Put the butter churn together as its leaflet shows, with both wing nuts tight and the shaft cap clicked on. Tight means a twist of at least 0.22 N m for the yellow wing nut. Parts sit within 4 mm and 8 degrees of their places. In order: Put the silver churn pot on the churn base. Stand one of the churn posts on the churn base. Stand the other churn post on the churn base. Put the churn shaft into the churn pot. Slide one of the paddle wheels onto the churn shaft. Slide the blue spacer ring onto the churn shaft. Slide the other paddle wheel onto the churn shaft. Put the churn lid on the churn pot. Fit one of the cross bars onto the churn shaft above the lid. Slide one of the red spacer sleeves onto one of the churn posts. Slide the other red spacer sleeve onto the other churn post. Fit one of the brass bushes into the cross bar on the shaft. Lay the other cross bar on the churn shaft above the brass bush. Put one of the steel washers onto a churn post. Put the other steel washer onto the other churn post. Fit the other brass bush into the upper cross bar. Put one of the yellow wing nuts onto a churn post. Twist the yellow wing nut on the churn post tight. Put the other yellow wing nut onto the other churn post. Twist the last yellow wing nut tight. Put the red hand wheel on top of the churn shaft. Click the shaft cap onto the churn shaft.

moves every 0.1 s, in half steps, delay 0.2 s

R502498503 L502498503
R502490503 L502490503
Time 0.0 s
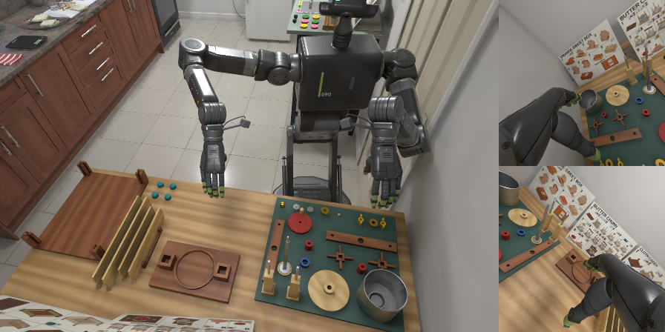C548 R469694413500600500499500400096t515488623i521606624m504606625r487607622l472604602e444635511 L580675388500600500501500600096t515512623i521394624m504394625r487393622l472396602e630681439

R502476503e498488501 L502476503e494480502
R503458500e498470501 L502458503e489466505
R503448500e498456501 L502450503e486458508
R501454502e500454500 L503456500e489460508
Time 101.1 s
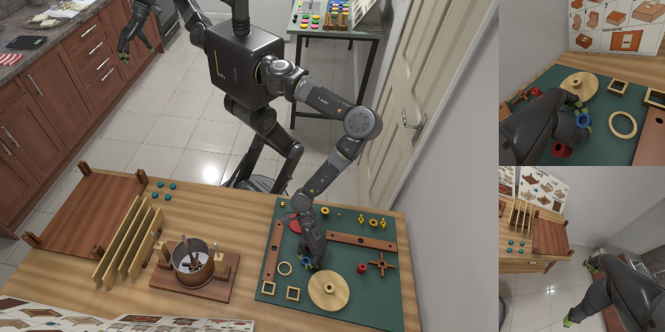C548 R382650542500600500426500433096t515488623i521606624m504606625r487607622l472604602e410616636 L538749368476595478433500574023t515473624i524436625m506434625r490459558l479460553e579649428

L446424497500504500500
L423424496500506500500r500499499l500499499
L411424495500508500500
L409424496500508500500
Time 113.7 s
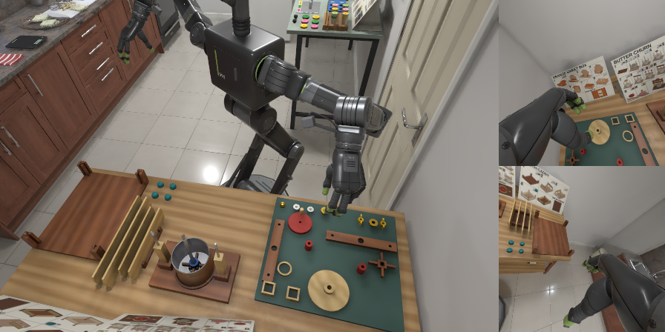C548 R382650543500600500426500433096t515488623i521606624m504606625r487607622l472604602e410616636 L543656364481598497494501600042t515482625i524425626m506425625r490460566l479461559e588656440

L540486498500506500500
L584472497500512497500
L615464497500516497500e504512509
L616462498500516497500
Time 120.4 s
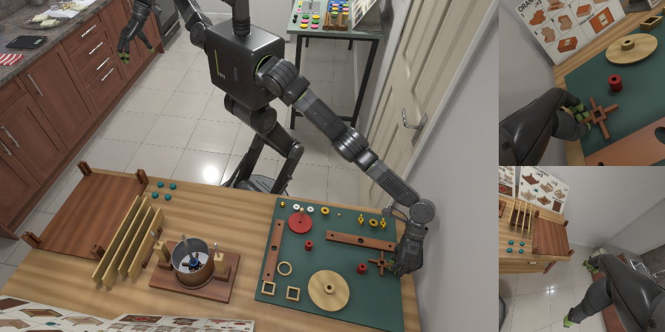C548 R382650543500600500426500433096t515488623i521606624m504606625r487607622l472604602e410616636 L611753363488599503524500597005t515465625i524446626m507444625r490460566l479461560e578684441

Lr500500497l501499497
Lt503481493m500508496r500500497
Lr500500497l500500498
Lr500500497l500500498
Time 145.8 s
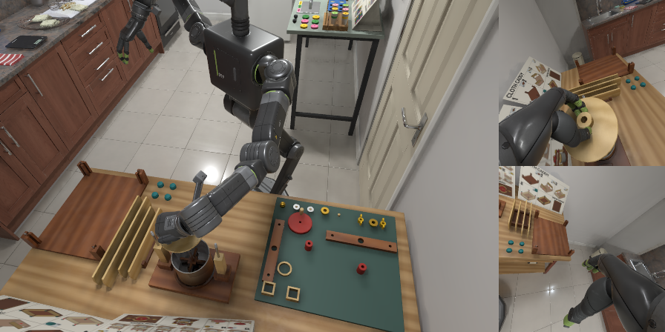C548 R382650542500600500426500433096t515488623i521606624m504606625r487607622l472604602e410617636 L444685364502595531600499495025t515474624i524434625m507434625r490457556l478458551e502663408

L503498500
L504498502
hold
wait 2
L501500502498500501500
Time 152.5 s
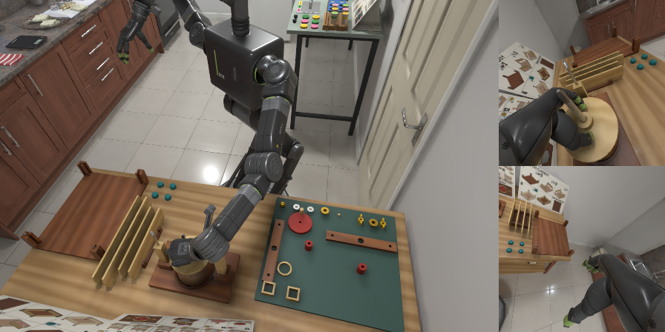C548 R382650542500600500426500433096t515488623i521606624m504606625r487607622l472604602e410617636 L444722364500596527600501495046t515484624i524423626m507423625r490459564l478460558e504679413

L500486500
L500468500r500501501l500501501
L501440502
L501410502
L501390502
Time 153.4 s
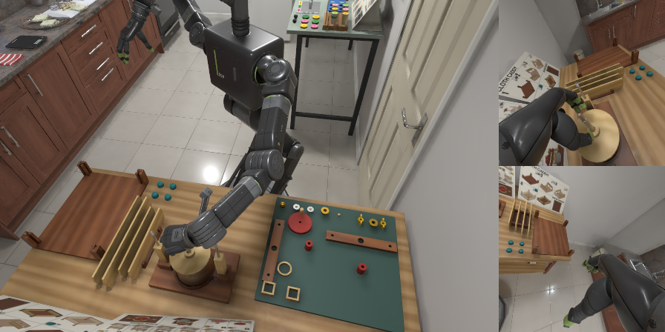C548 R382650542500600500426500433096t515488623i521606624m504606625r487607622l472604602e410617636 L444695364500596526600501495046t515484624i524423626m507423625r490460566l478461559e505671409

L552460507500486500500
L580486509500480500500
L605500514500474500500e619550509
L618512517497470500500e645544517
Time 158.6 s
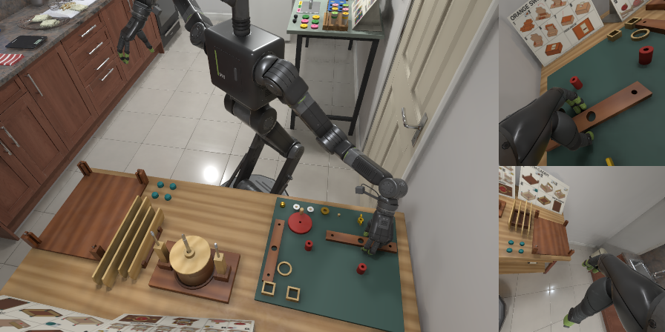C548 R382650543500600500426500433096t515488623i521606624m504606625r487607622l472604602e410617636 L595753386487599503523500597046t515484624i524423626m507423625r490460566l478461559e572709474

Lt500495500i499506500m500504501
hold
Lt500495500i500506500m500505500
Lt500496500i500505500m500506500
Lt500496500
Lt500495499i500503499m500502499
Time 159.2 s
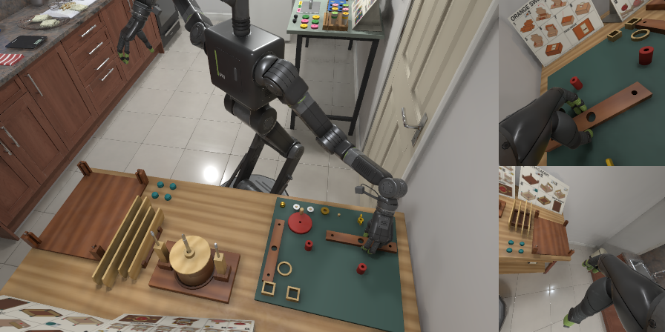C548 R382650543500600500426500433096t515488623i521606624m504606625r487607622l472604602e410617636 L595753386487599503523500597036t515479625i524429626m507427625r490460566l478461559e572709474

Lt501483496i499509498m499506498r500500498l501500498
Lt502474492i498514496m499511496r500500497
Lt502477493i498513497m499510497l501500497
Lt502478494i499514497m500511497r500500497
Lt502480495i499513497m500510497r500500497l501500497
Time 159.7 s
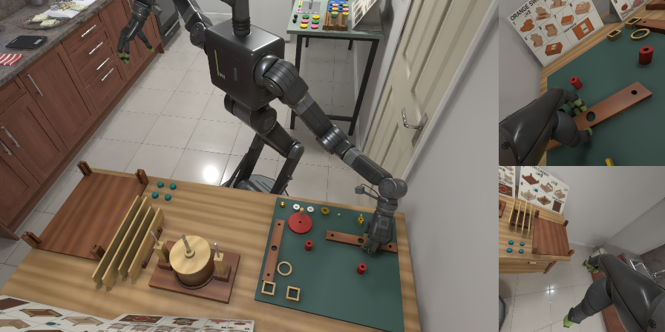C548 R382650543500600500426500433096t515488623i521606624m504606625r487607622l472604602e410617636 L595753386487599504523500597031t515476624i524431625m506430625r490460564l479461558e572709474

Lt502481495i499512497m500509497
Lt502484496i499510497m500507498r500500497l500500498
L499496498t501487497i499508498m500505499l500500498
L497478500t501492499i499505499m500503500r500499497l500500498
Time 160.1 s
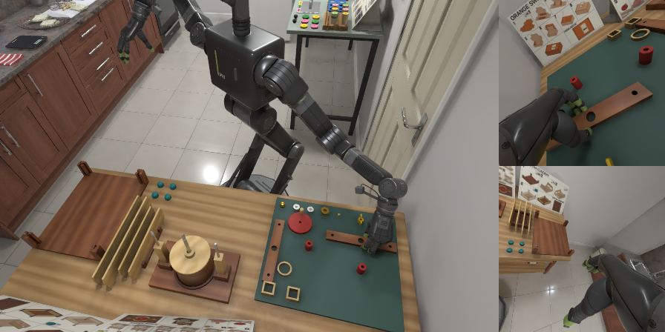C548 R382650543500600500426500433096t515488623i521606624m504606625r487607622l472604602e410617636 L595753386487599504523500597031t515477624i524431625m507430625r490460560l479461554e572709474

L494458499t501492499l500499498
L479440495
L458434493t501492498m500503499r499499499e497502502
L429434489l500499500
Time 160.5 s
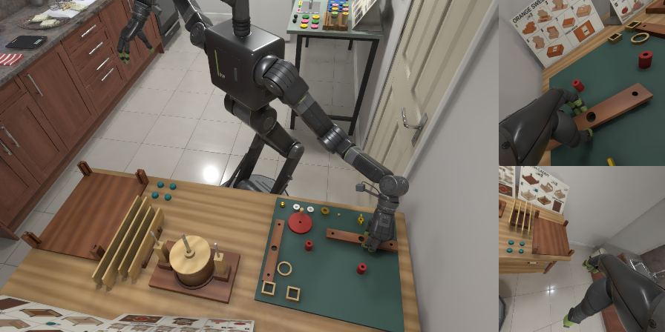C548 R382650543500600500426500433096t515488623i521606624m504606625r487607622l472604602e410617636 L594747386487599504523500597032t515477625i524431626m507430625r490459558l479460552e573708475

L406436485t501491498r500498499
L392440483t501489498i499507499m499504499l500499499
L390442483t502485497i499508498m499506498l500499499
L387444482i499509498
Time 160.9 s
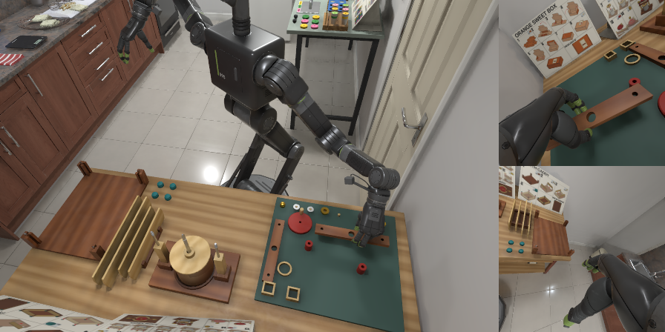C548 R382650543500600500426500433096t515488623i521606624m504606625r487607622l472604602e410617636 L578734384487599504523499597032t515477624i524431626m507430625r490458557l478459552e571710474

L390444483
L390444483t502486497i499508498m500505498
L388444481
L388444481t501487497m500504499r499499499
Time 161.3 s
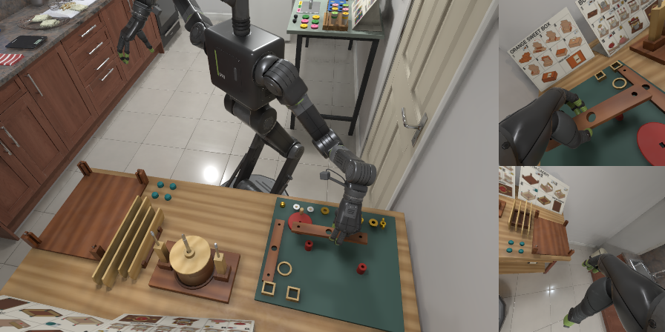C548 R382650543500600500426500433096t515488623i521606624m504606625r487607622l472604602e410617636 L553722380487599504523500597031t515477624i524431626m506431625r490457556l478458551e567712469

L388444481
L390444483
L390442483498498501500
L387442482e466486428
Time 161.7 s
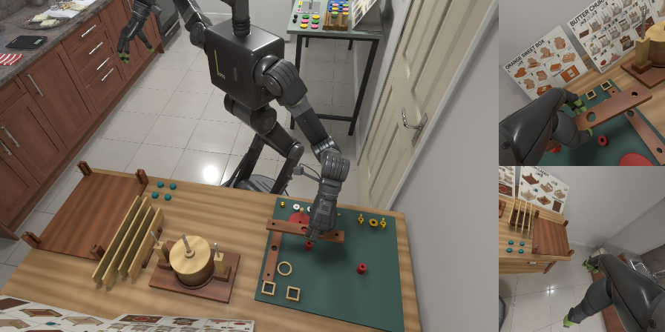C548 R382650543500600500426500433096t515488623i521606624m504606625r487607622l472604602e410617636 L534713377487599504523499597031t515477624i524431626m506430625r490457556l478458551e564710458

L388444481
L387444482
L390444483
L390444483
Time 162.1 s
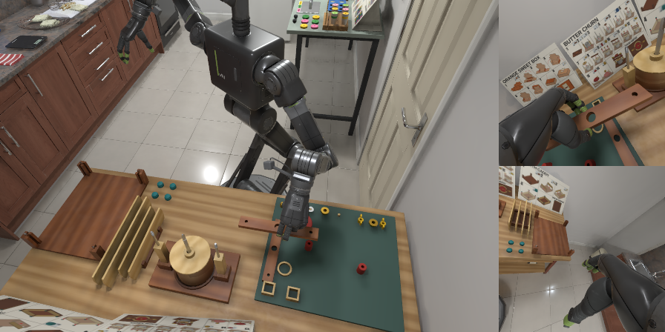C548 R382650543500600500426500433096t515488623i521606624m504606625r487607622l472604602e410617636 L510701373487599503522500598031t515477624i524431626m506430625r490457556l478458551e557706443

L390444483
L390444483
L387446482
L387456482
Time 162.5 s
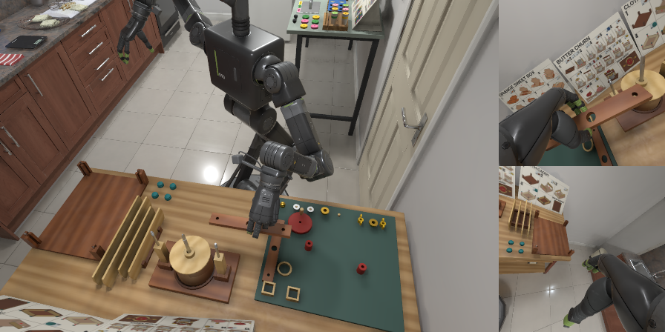C548 R382650543500600500426500433096t515488623i521606624m504606625r487607622l472604602e410617636 L491692370487599503522500598031t515477624i524431626m506430625r490457556l478458551e547697428

L384470482
L378484481
L378492481
L387500482
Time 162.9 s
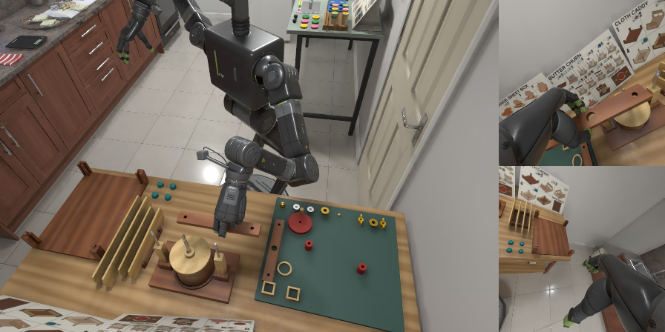C548 R382650543500600500426500433096t515488623i521606624m504606625r487607622l472604602e410617636 L466685365487599503522500598031t515477624i524431626m506430625r490457556l478458551e530690418

L402506486
L434518490
L462524495
L486520498
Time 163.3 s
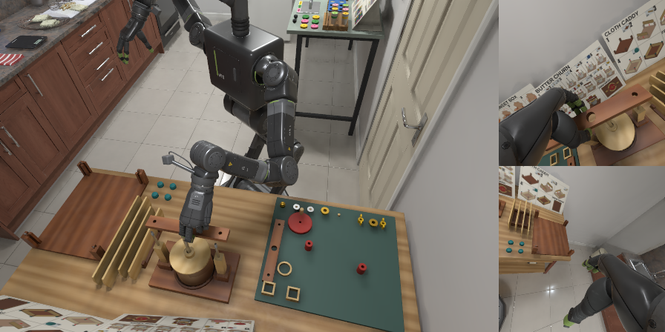C548 R382650543500600500426500433096t515488623i521606624m504606625r487607622l472604602e410617636 L450686363487599503522500598031t515477624i524431626m506430625r490457556l478458551e515688416

hold
hold
hold
hold
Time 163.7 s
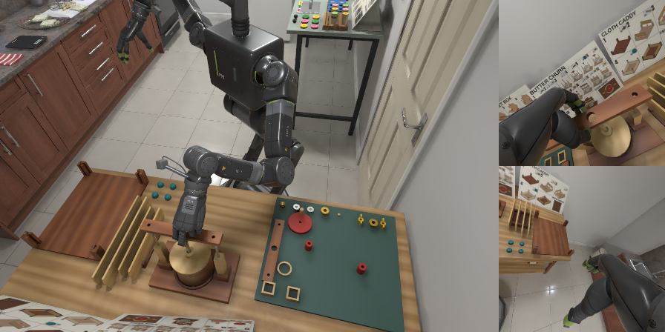C548 R382650543500600500426500433096t515488623i521606624m504606625r487607622l472604602e410617636 L448689363487599503522500598031t515477624i524431626m506430625r490457556l478458551e514689416

hold
hold
L503498500
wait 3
L502500499501498502500
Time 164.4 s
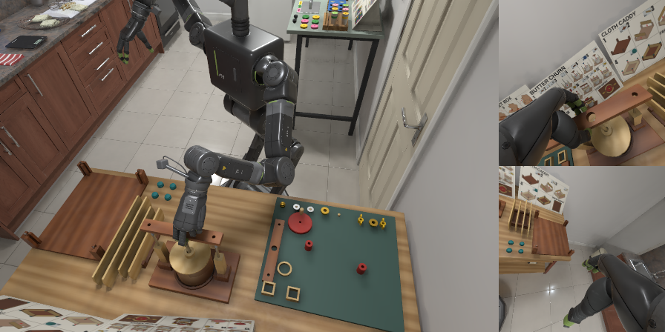C548 R382650543500600500426500433096t515488623i521606624m504606625r487607622l472604602e410617636 L448689363487599503522500598031t515477624i524431626m506430625r490457556l478458551e514689416

L502504499
L500506500501496504500
L499508498502496506500
L499510498
L500510500
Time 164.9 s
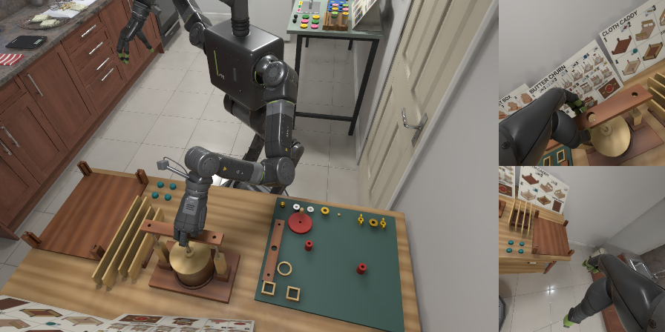C548 R382650543500600500426500433096t515488623i521606624m504606625r487607622l472604602e410617636 L448690363485599503520500598031t515477624i524431626m506430625r490457556l478458551e515690417

L500510500
L500510500
L502510499
L502510499
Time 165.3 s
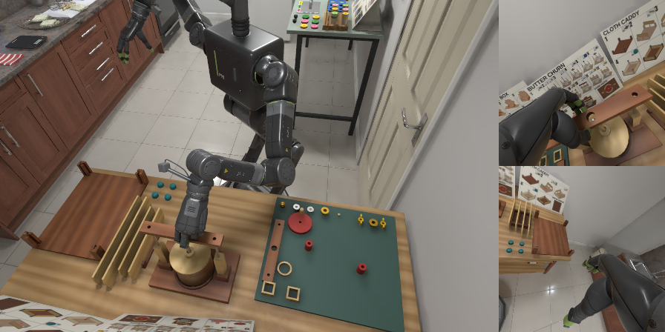C548 R382650543500600500426500433096t515488623i521606624m504606625r487607622l472604602e410617636 L448692363483599504519500598031t515477624i524431626m506430625r490457556l478458551e515692418

L500510500
L500510500
L500510500
L500510500
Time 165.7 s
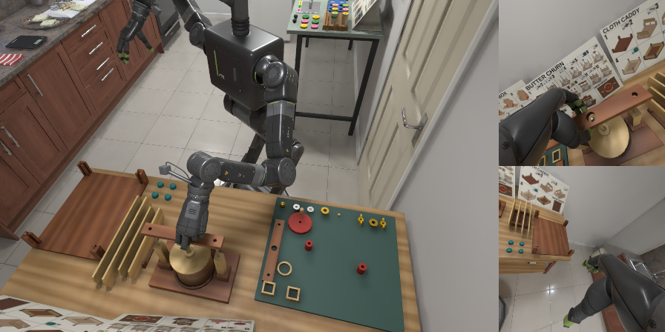C548 R382650543500600500426500433096t515488623i521606624m504606625r487607622l472604602e410617636 L448695363483599504519500598031t515477624i524431626m506430625r490457556l478458551e516693419

L500510500
L500510500
L502510499
hold
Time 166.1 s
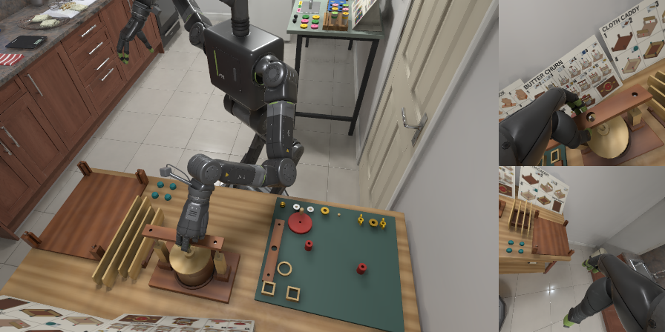C548 R382650543500600500426500433096t515488623i521606624m504606625r487607622l472604602e410617636 L448697363483599504519500598031t515477624i524431626m506430625r490457556l478458551e517694419

hold
L500498500
hold
hold
L500512500
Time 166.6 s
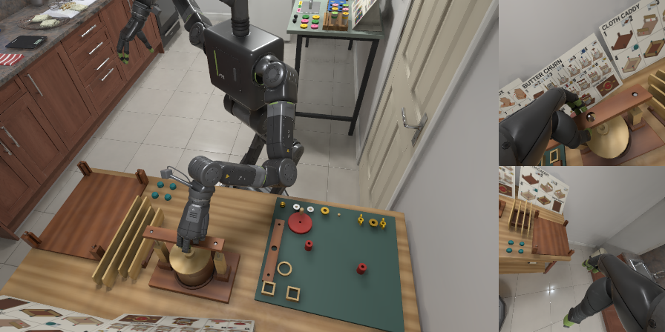C548 R382650543500600500426500433096t515488623i521606624m504606625r487607622l472604602e410617636 L448698363483599504519500598031t515477624i524431626m506430625r490457556l478458551e517694420

L500528500
L500544500
L500548500
L500550500
L500550500
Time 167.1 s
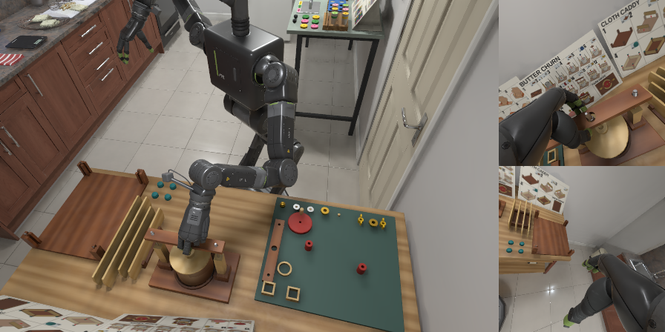C548 R382650543500600500426500433096t515488623i521606624m504606625r487607622l472604602e410617636 L448706363483599504519500598031t515477624i524431626m506430625r490457556l478458551e519697422

L500546500
L500536500
L502520499
L502506499498500501500
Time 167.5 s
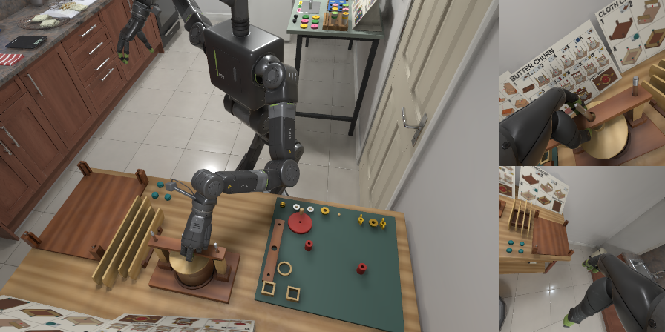C548 R382650543500600500426500433096t515488623i521606624m504606625r487607622l472604602e410617636 L448715363483599504519500598031t515477624i524431626m506430625r490457556l478458551e520701425

hold
hold
L500498500t502491498i499506498m500503499
Lt501497500i500502500m500501500
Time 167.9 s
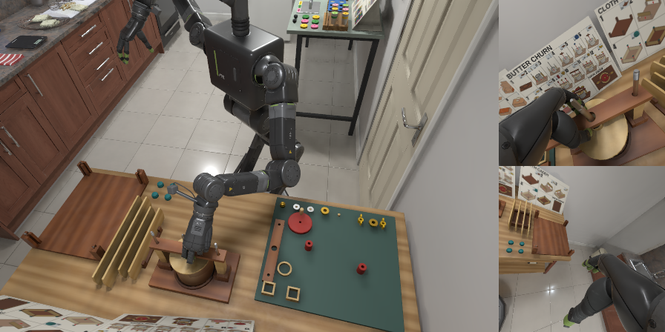C548 R382650543500600500426500433096t515488623i521606624m504606625r487607622l472604602e410617636 L448716363483598503519500598031t515477624i524431626m506430625r490457556l478458551e521701425

Lt500501500i500499500m500499500
Lt500501500i500499500m500498500
Lt500501500i500498500m500498500
Lt500502500i500498500m500497500
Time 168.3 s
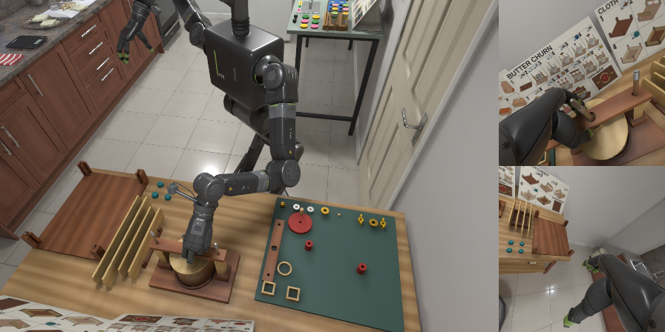C548 R382650543500600500426500433096t515488623i521606624m504606625r487607622l472604602e410617636 L448716363483598503519500598034t515479624i524430626m506429625r490457556l478458551e521701425

Lt500505500i500493500m500495500r500501501l500501501
Lm500495500r500500503
Lt500503500r500501505l501502505
Lr501503505l501501503
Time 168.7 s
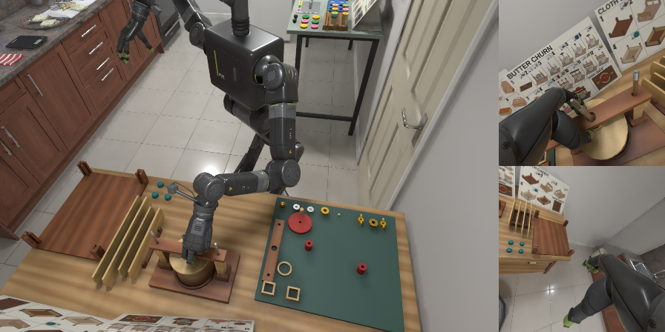C548 R382650543500600500426500433096t515488623i521606624m504606625r487607622l472604602e410617636 L448716363483598503519500598045t515483624i524423626m506424625r490457558l478459552e521701425

Lr500502506l501501503
Lr500500503l501501504
Lr500500503
L500498500r500500502l500500503
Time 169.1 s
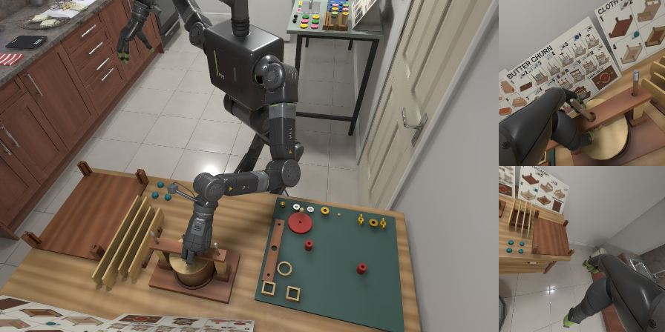C548 R382650543500600500426500433096t515488623i521606624m504606625r487607622l472604602e410617636 L448716363483598503519500598047t515484624i524422626m506423625r490459564l479461556e521701425

L500494500
L500478500
L502458499l500500501
L502424499
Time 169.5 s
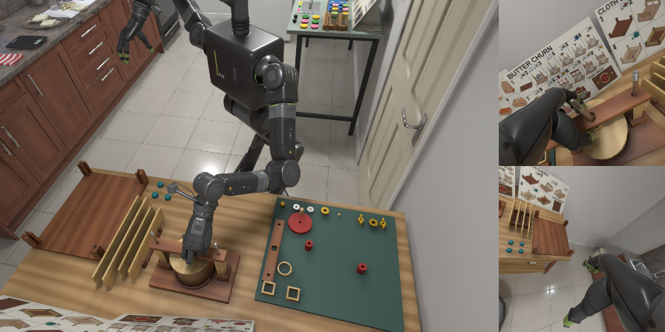C548 R382650543500600500426500433096t515488623i521606624m504606625r487607622l472604602e410617636 L448714363483598503519500598047t515484624i524422626m506423625r490459565l478461559e521701425

L500400500
L500390500
L503398500
L517424503
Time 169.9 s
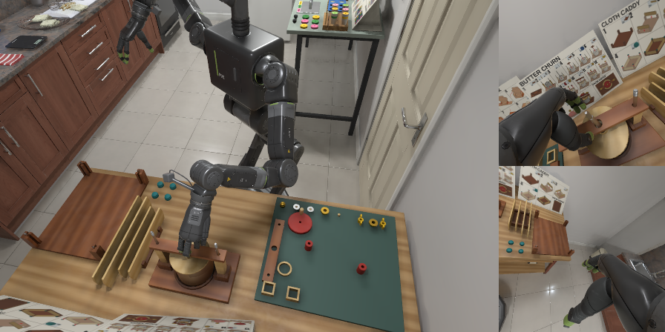C548 R382650543500600500426500433096t515488623i521606624m504606625r487607622l472604602e410617636 L448697363483598503519501598047t515484624i524422626m506423625r490459565l478461560e517694420

L535454505500502497500
L564484511500504497500
L590502517499508496500
L609512523501508494500
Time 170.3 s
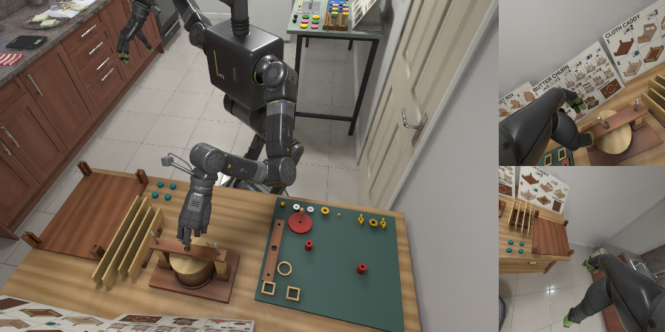C548 R382650543500600500426500433096t515488623i521606624m504606625r487607622l472604602e410617636 L457687364484599503521500598047t515484624i524422626m506423625r490459565l478461560e519690417

L616516526500508493500
L612526523498508494500
L607540522498510494500
L601556522500508493500
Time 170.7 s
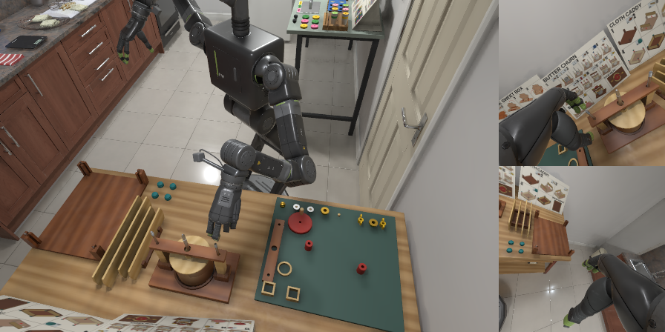C548 R382650543500600500426500433096t515488623i521606624m504606625r487607622l472604602e410617636 L479691369488599503527501596047t515484624i524422626m506423625r490459565l478461560e538694422

L600564520500508493500
L597568519501508494500
L597568519499508496500
L597568519498506494500
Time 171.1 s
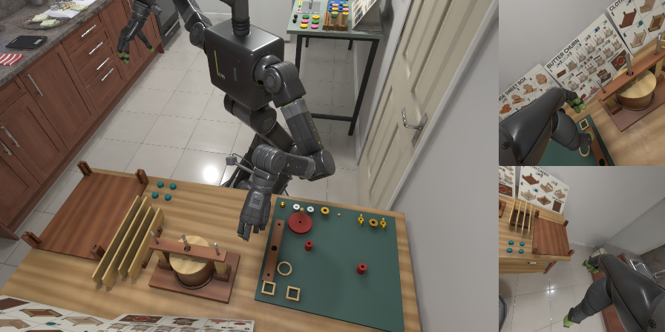C548 R382650543500600500426500433096t515488623i521606624m504606625r487607622l472604602e410617636 L499703373491600503532500595047t515484624i524422626m506423625r490459565l478461560e555701436

L597568519498506494500
L597570519500508493500
L595570521500508493500
L595568521498506494500
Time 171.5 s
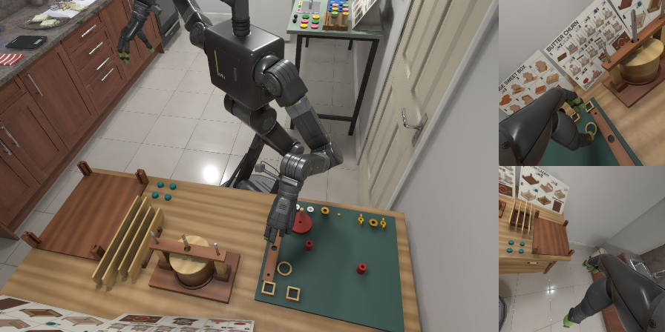C548 R382650543500600500426500433096t515488623i521606624m504606625r487607622l472604602e410617636 L518717378495600502537500593047t515484624i524422626m506423625r490459565l478461560e565707453

L595568521498506494500
L593568520498506494500
L583564517498506494500
L557556511498504497500
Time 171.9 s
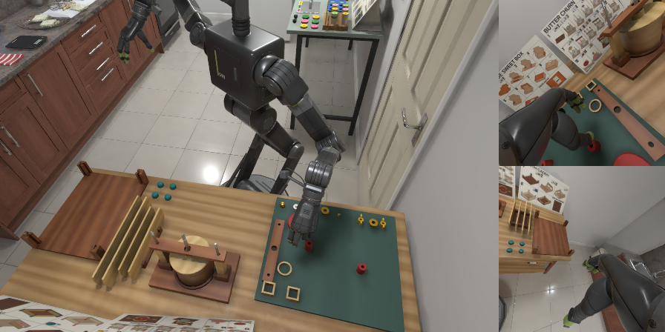C548 R382650543500600500426500433096t515488623i521606624m504606625r487607622l472604602e410617636 L537730382499600501541500591047t515484624i524422626m506423625r490459565l478461560e571709470

L533546506
L511528502500502500500
hold
hold
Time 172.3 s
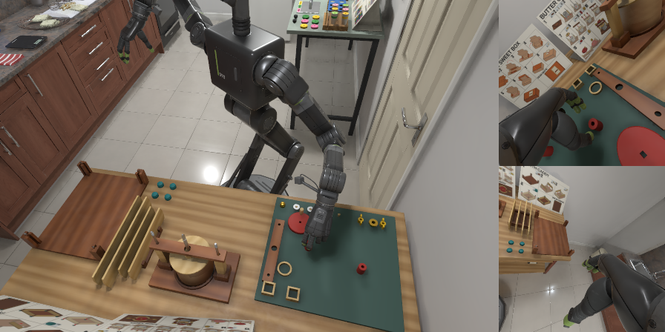C548 R382650543500600500426500433096t515488623i521606624m504606625r487607622l472604602e410617636 L544738383499600500542500591047t515484624i524422626m506423625r490459565l478461560e572710476

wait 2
L499500498
L498506497t500497500i500502500m500501500
L496518498500500497500t501492499i500504499m500504499r500500499l501500499
L496532498t500497500i500502500m500501500r500501500l501500500
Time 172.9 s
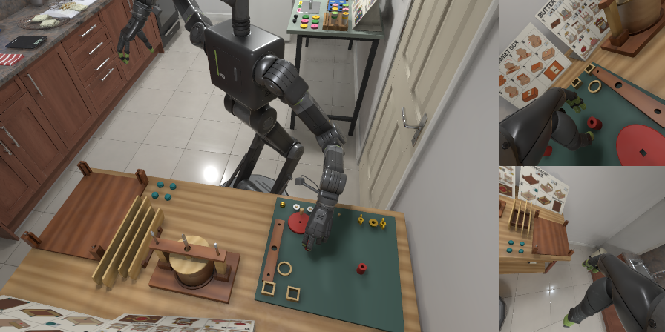C548 R382650543500600500426500433096t515488623i521606624m504606625r487607622l472604602e410617636 L543739383499600500543500590045t515483624i524423626m506423625r490459565l478461560e572710477

L496542498t500501500m500501500
L499542498r500500501
L499536498t500502500
L499526498
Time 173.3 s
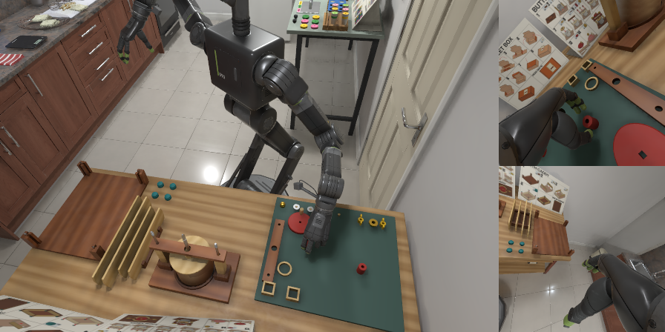C548 R382650543500600500426500433096t515488623i521606624m504606625r487607622l472604602e410617636 L543746383501600500543499590042t515481624i524424626m506425625r490460566l479461560e570711478

L497514500
hold
hold
hold
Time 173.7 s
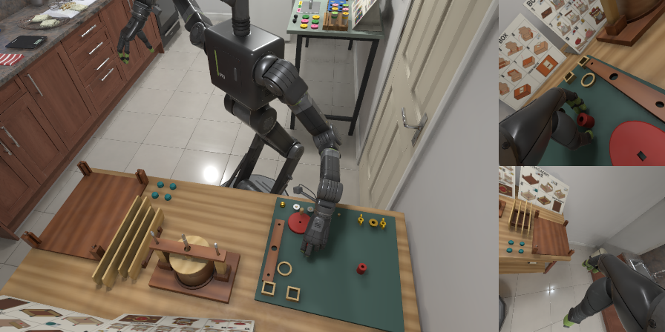C548 R382650543500600500426500433096t515488623i521606624m504606625r487607622l472604602e410617636 L543750383501600500543500590042t515482624i524424626m506425625r490460566l479461560e569712478

hold
hold
L498498497
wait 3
Lt500497500i500504500m500502500
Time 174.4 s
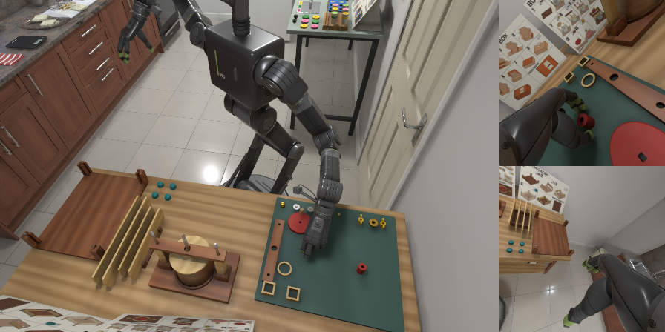C548 R382650543500600500426500433096t515488623i521606624m504606625r487607622l472604602e410617636 L543749383501600500543500590042t515482624i524424626m506425625r490460566l479461560e569712478

Lt500492500i500509500m500508500
Lt500488500i500513500m500511500
Lt500489500i500513499m500512500
Lt500490500i500507499m500510500
Lt500502500i500501500m500505500
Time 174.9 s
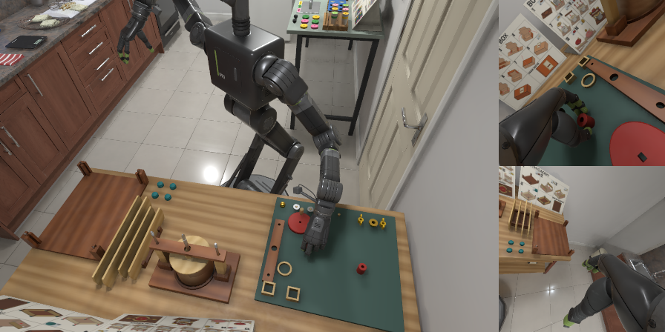C548 R382650543500600500426500433096t515488623i521606624m504606625r487607622l472604602e410617636 L543749383501600500543500590021t515472624i524436626m506435625r490460566l479461560e569712478

Lt501498499i499503499m500500499
Lt501492497i499506498m500502498r500500498l500500498
Lt501487496m500502498r500500497l500500497
Lt501489497m500503499l501500497
